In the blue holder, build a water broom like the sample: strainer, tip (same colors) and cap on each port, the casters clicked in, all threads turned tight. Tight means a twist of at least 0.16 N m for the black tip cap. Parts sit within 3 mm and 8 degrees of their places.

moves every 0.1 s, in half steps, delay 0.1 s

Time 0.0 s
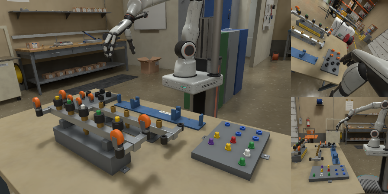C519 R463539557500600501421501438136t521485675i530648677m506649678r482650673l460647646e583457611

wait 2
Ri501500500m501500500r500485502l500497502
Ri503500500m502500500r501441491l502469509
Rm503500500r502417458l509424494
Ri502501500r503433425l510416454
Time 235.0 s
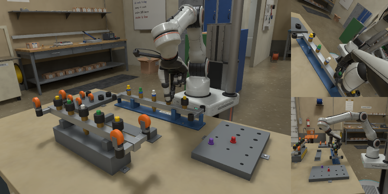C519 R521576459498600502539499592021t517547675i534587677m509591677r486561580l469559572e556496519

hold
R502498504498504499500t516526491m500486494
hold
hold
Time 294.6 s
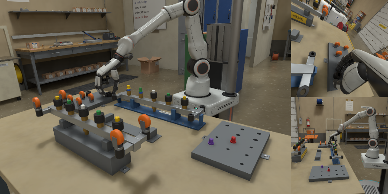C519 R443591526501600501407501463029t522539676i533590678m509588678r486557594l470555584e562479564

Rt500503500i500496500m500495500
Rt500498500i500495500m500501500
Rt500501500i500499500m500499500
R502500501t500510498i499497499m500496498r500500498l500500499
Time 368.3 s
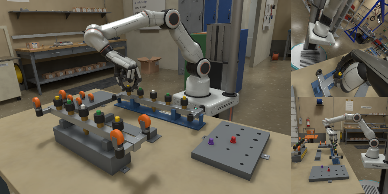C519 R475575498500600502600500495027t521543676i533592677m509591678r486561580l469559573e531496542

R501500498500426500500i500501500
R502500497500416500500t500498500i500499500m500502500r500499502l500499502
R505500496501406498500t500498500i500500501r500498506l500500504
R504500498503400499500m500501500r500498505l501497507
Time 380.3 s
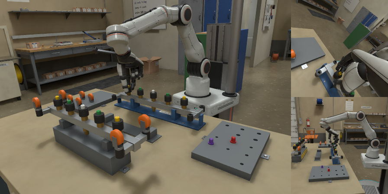C519 R475575497500600501514499599036t521538677i533595678m509595678r486558587l469557579e547490535

R505496503501400503500r500500503
R504496505499402502500r500500503l500500502
R505498503499402502500
R503498502499406502500r500499502
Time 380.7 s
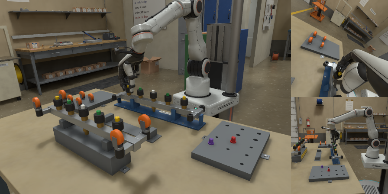C519 R475575497500600502434499575036t521538677i533595678m509595678r486558592l470555584e566480553

R505498503497408501500
R504496505497412501500
R502496504496420502500
R502498504496428502500
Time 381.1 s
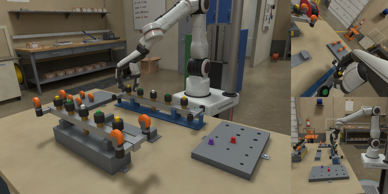C519 R476575497501600503401501516036t521538677i533595678m509595678r486557594l470556585e579477567

R502498504496440502500
R501498503496450502500
R499498504497458501500
R498498503497464501500
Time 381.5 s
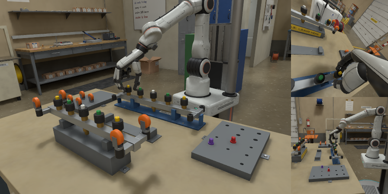C519 R476575498500600502404501472036t521538677i533595678m509595678r486557594l470556585e584478571

R499498502497468501500
R499498502497470501500
R501500503497472501500
R501500503498472499500
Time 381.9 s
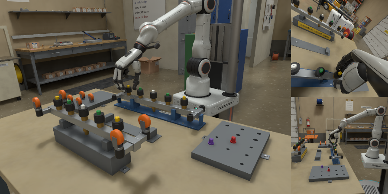C519 R476575498500600502414501449036t521538677i533595678m509595678r486557594l470556585e585478571

R501500503498472499500
R499498502498472499500
R499500502498470499500
R499500502498466499500
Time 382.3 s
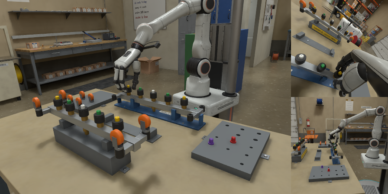C519 R476575498500600502427502432036t521538677i533595678m509595678r486557594l470556585e583478569

R497498501498462499500
R499498502498460499500
R499500502498456499500
R499500502498450499500
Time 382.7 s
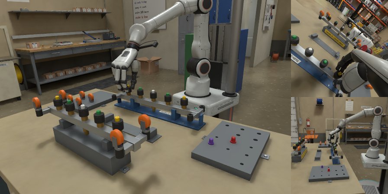C519 R476575498500600502447502415036t521538677i533595678m509595678r486557594l470556585e579477568

R498500503499446497500
R499500502499450497500
R499500502499468497500
hold
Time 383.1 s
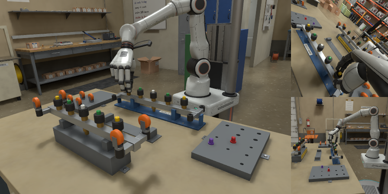C519 R475575498500600501483501401036t521538677i533595678m509595678r486557594l470556585e569478564

hold
hold
R501500503500504500500t500504500i500498500m500497500
R502500501500506500500t500506500i500492500m500494500
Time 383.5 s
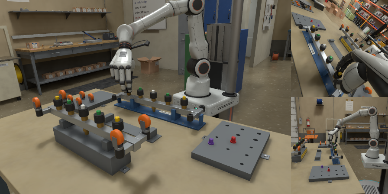C519 R475576498501600501487501401036t521538677i533595678m509595678r486557594l470556585e567478564

R502500501500506500500t500506500i500490500
R502500501500506500500t500505500i500499500m500499500
R501500503500508500500t500502499i500498499m500498499
R501500503500510500500t501512496i499493498m499493497r499500498l500500498
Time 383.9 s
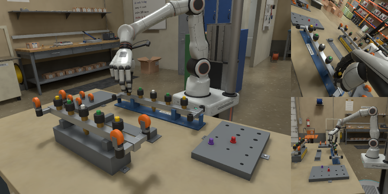C519 R475576498501600501483501401025t521544677i534590679m509591679r486557594l470556585e568478564

R502498501500526500500t502522493i498487496m499487495r500500496l501500496
R502498501500544500500t502519494i498489497m499489496r500500496
R502498501501550503500t502520494i498489497r500500496l501501496
R503498502501550503500t502523492i498487496m500488495r500500496l501501496
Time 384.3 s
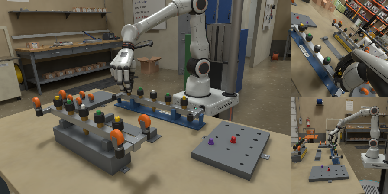C519 R476576498502600501464502407022t521546676i534589678m508590678r486557590l470556581e573478565

R503498502501546503500t503525491i497486495m500487495r500501496
R502498501501540503500t503526491i497485495r500501496l500501497
R502498501502536501500m500486494r499501496l500501497
R502498501502534501500r499501496l500501497
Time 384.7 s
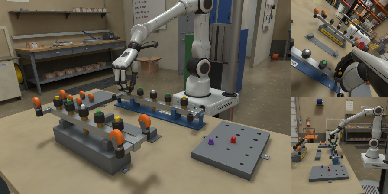C519 R476576498501600501432501427021t522547676i534589678m509589678r486558584l470557576e582478569

R503498502502532501500
R503498502502530501500r500502498l500501498
R502498501502528501500
R502498501502528501500
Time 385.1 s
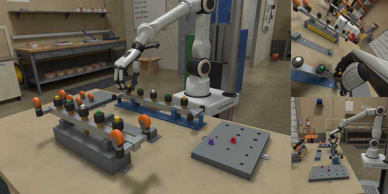C519 R476576498501600501417501444021t522547676i534589678m509589678r486559581l469558574e584478571

R502498501502530501500r499502499
R502498501500532500500
R502498501500534500500
R502498501503538499500
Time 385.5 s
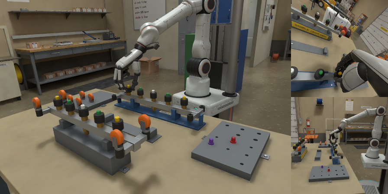C519 R476576498500600500406500467021t522547676i534589678m509589678r485561580l469559573e584478571

R503498499503546499500
R503498499502554501500
R502498501502564501500
R500498500501566498500
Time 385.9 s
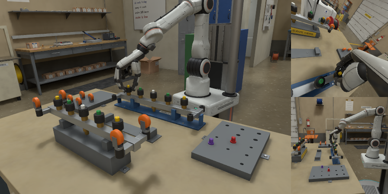C519 R476575497499600500400499504021t522547676i534589678m509589678r485561580l469559573e580477568

R500498500501544498500
hold
hold
hold
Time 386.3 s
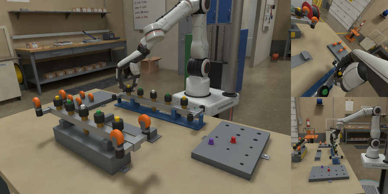C519 R475575497499600500404499530021t522546676i534589678m509589677r485561580l469559573e576478564

R502498501501532498500
R502498501500566500500
R499498497502578501500
R500498500503572499500
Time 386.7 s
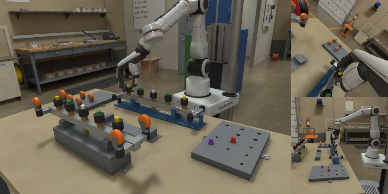C519 R475575497499600500418499558021t522546676i534589678m509589677r485561580l469559573e569479555

R500498500501546498500
hold
R502498504501502498500t502523492i498487496m499488495r500501499
Rt503525492i498486496m499487495
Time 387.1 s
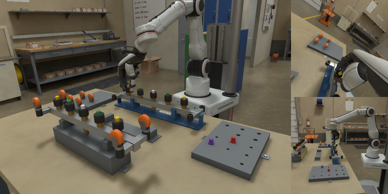C519 R475575497499600501437499578021t521546676i534589678m509590678r485561580l469559573e564480550

Rt503526491m499486495
R502498501500506500500
R501498503500534500500i497486495m499486494
R501498503500562500500
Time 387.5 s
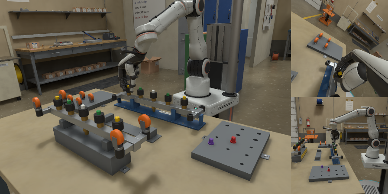C519 R475575497499600501438498579021t521547676i535588678m509590678r486561580l469559573e564481550

R500498500501576498500
R500500500499574497500t510526491m499484493
R502500501499546497500t514525492m499482493
R503500502501516498500t514522493i497491497m500482493
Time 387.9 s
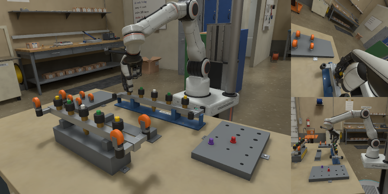C519 R474575497499600501489499599019t513548675i535585677m509593679r486561580l469559573e552487538

Rt515525492i497490497m500480492
Rt516525492
Rt512519494i497492497m499485494
Rt504507498i499497499m499495498
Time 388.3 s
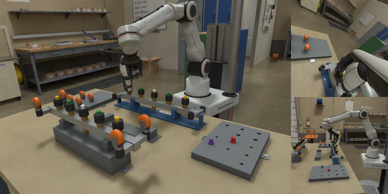C519 R475575497499600502491498600020t514548675i535585677m510593679r486561580l469559573e552487538

Rt499500500i500500499m500501500
Rt499499500i500501500m500501500
Rt500499500i500501500m500502500
Rt500498500i500501500m500502500
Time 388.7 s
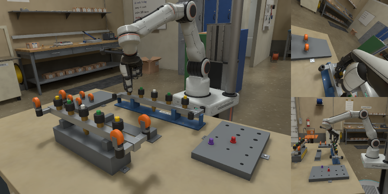C519 R475575497499600502492498600024t514546675i535588677m510595679r486561580l469559573e551487538

Rt501493500i500505500m500505500r500499502l500499502
Rt505489500i499510500m500505499r500500505l501498505
Rt506490501i498511500m499502499r500499506l500498504
Rt505495501i499505500r500499504l501498507
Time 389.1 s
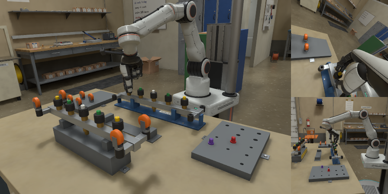C519 R475576497499600502492498600036t516539675i535594677m510599679r486561582l469558575e551487538

R501492503i500501501r500496506
R501466503r500497507l501499506
R496442502500494500500t501501500r500498505l501500503
R473450508500462500500r500500503l501500502
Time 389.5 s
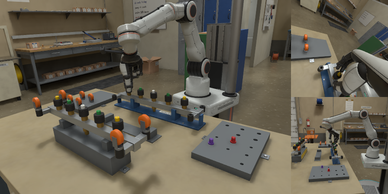C519 R475571497499600502491498600044t520534676i534599678m509599678r486557591l469555583e553487539

R445472513500428500500
R434488518502414501500
R435494517502414504500r500500501
R438500516501416506500
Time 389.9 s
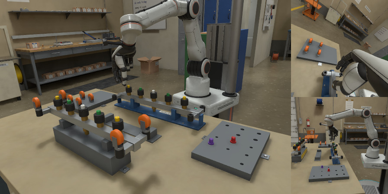C519 R463566499500600503443498582044t521534676i534599678m509599678r486557593l470555584e559482548

R441502516499418504500
R444504515499422504500
R444504515498424506500
R449506514497428505500
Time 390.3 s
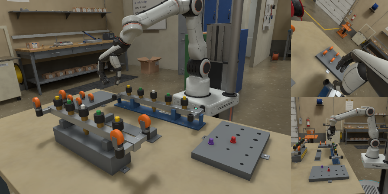C519 R450567502499600504406498534044t521534676i534599678m509599678r486557594l470555584e564479556

R454506515497434505500
R461506512496446507500
R466504511494456505500
R472504510495464504500
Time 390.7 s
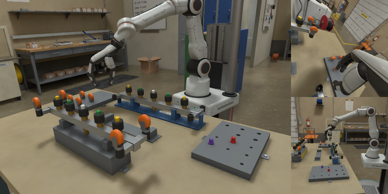C519 R441569504497600502400498492044t521534676i534599678m509599678r486557594l470555584e564479559

R474504509497468505500
R477506509498470503500
R477506509498470503500
R477506509496472502500
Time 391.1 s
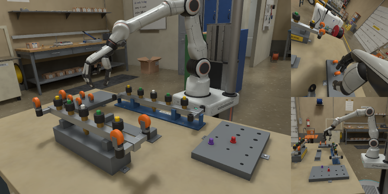C519 R435571505496600500407497464044t521534676i534599678m509599678r486557594l470555584e559480560

R477506509497472501500
R477510509497470501500
R476510508497468501500
R473514508496466502500
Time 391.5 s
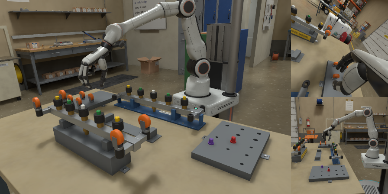C519 R430573507496600499418496444044t521534676i534599678m509599678r486557594l470555584e551482560

R473518508496464502500
R476524508497468501500
R481528506497474501500
R491518503497486501500
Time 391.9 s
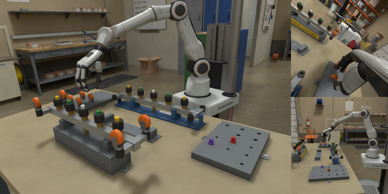C519 R424577508496600496435495424044t521534676i534599678m509599678r486557594l470555584e541487560

R498504503
hold
R502500501500500500500
hold
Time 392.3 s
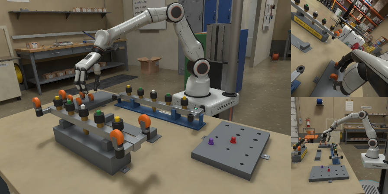C519 R423579508496600495438494422044t521534676i534599678m509599678r486557594l470555584e540487560

hold
R501498498
R501502496
R499508494
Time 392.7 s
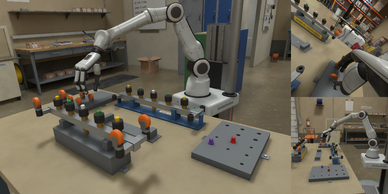C519 R423579507497600496438494422044t521534676i534599678m509599678r486557594l470555584e539487560

R498514496
R501518498
R503518499
R502514501
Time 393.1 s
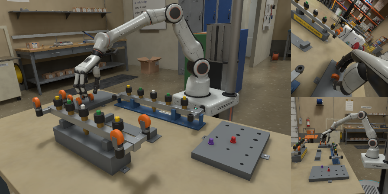C519 R423583507497600496438494422044t521534676i534599678m509599678r486557594l470555584e538488559

R502510501
hold
hold
hold
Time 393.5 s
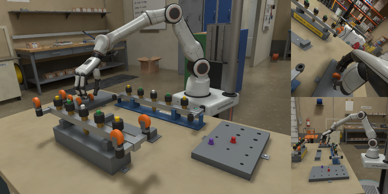C519 R423585507497600495438494422044t521534676i534599678m509599678r486557594l470555584e537488559

hold
Rt500502500i500496500m500497500
Rt500504500i500494500m500495500
Rt500504500i500494500m500495500
Rt500504501i500494500m500495500
Rt500503500i500494500m500495500
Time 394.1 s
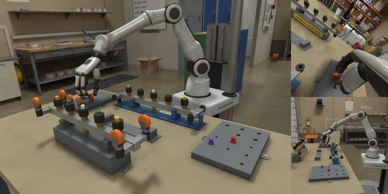C519 R423585507497600495438494422034t521538676i534593678m509594678r486557594l470555584e537488559

Rt500504500i500494500m500495500
Rt500505500i500494500m500495500
Ri500494500m500495500
Rt500505500i500493500m500495500
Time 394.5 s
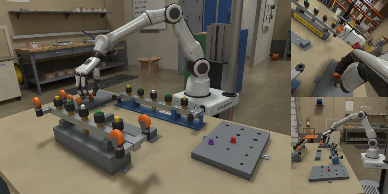C519 R423585507497600495438494422023t521542677i534586679m509588678r486557594l470555584e537488559

Rt500505500i500493500m500494500
Rt500501500i499498500m500494500
Ri499499499m500494500
Rt501507498i499494498m500498499
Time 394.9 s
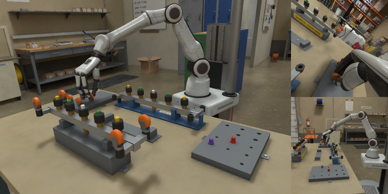C519 R423585507497600495438494422015t521544677i534581679m509581679r486557594l470555584e537488559

Rt501515496i499490497m500497497r500501497l500501497
Rt501518495i498490497m500496497r500500496l501500496
Rm500495497r500500496l501501496
R502496501r500500496l501501496
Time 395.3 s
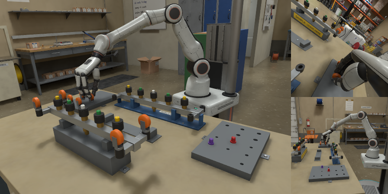C519 R423585507497600495438494422012t521546677i535579679m509581678r486557591l470556582e537488559

R502486501t502516496m499494497r500500496
R502474501t502512497i498492498m499496498r500501496l500501497
R502464501m500495498r500501496l500501497
R506458499
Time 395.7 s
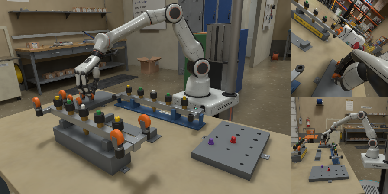C519 R423583507497600495438494422010t520548677i534579679m508581677r486557586l470557578e538488559

R525450485t503513496i499492497r499501497l500501497
R547448469t503515496i498491497m499494498r499501497
R569454455m499493497r499502498l500501498
R582466447t503517495
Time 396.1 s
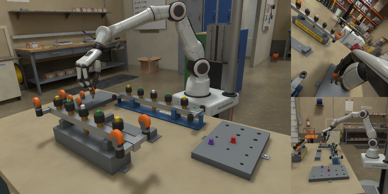C519 R428573503496600495438494422010t520548677i534578679m509581678r486558582l469559574e545485560

R587474443501498498500t503518495i498490496r500502499
R588478441t503519494m500493496
R588480441i498489496m500492496r500501499
R588482441
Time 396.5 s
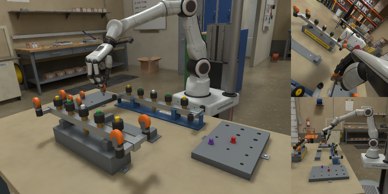C519 R448566490496600496438494422010t520548677i534578679m509580677r486561581l469559573e562479560

R587486443
R587488443
R587488443
R587488443499500497500
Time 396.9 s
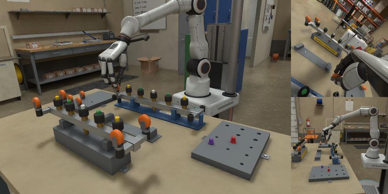C519 R467563477496600496438494422010t521548677i534578679m509580677r486561580l469559573e573478563

R587490443
R589490444
R588490441
R587492443501500498500
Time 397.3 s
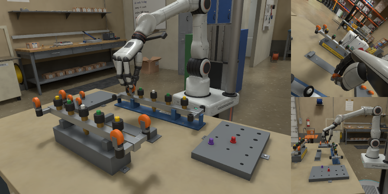C519 R487561464496600496438495422010t521548677i534578679m509580677r486561580l469559573e579477567

R588494441
R587494443
R588496441
R588496441
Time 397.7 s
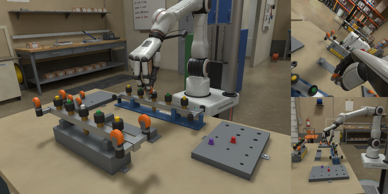C519 R506560451496600497437495422010t521548677i534578679m509580677r486561580l469559573e579477568

R588498441
R587496443
R589498444
R585500446499500497500
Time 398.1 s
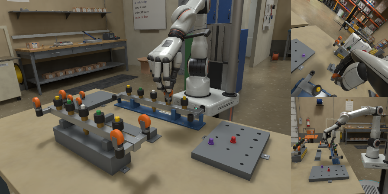C519 R523560439495600497437495422010t521548677i534578679m509580677r486561580l469559573e579477566

R573504453t504519494r500501499l500500499
R552506466
R528504483
hold
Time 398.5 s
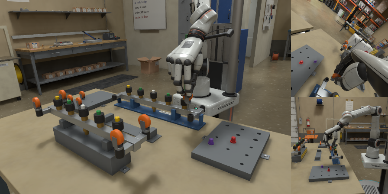C519 R539561429496600497437495423010t521548677i534578679m509580677r486561580l469559572e578478560

Rt504516495i498491496m499494497
Rt503514496i498492497m499495498
hold
hold
